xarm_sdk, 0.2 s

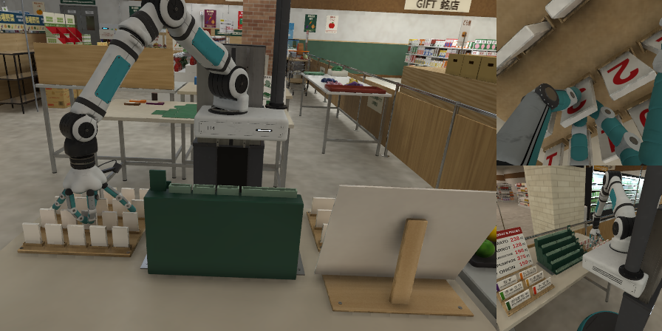R 501 -347 44, 0 0 -100, 100 0 0, 6, tips 0 -10 146, 108 -35 134, 7 9 146, -7 9 146, -108 -35 134. Base. Camera 1388 75 531, -94 1 -34, -1 100 4
arm.set_servo_cartesian([501.0, -347.1, 43.8, 179.9, -0.2, 90.1])
arm.set_gripper_position(32)
arm.move_thumb(0.0, -10.0, 146.5)
arm.move_index(107.7, -35.0, 133.6)
arm.move_middle(6.7, 9.3, 146.3)
arm.move_ring(-6.7, 9.3, 146.3)
arm.move_little(-107.9, -35.0, 133.8)
base.move(0.0, 0.0, 0.0)

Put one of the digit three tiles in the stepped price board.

arm.set_servo_cartesian([500.6, -347.6, 54.7, 179.9, -0.2, 90.1])
arm.set_gripper_position(0)
arm.move_thumb(0.0, 0.2, 140.9)
arm.move_index(101.6, -33.0, 138.6)
arm.move_middle(2.1, 2.4, 141.9)
arm.move_ring(-2.1, 2.4, 141.9)
arm.move_little(-100.9, -33.0, 138.8)
